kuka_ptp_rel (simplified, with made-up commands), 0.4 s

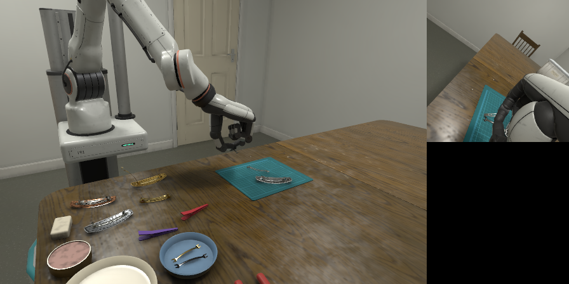R joints -19 22 108 46 55 -122, 541 333 74, 2 13 -99, 10 99 13, 0, tips 24 59 154, 27 74 156, 9 63 91, -14 60 82, -31 59 74. Torso joints 394. Camera 1123 -87 368, -80 48 -35, 51 86 2

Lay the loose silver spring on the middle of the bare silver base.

PTP_REL {A1 10.21, A2 -5.46, A3 9.85, A4 16.60, A5 6.47, A6 -16.57}
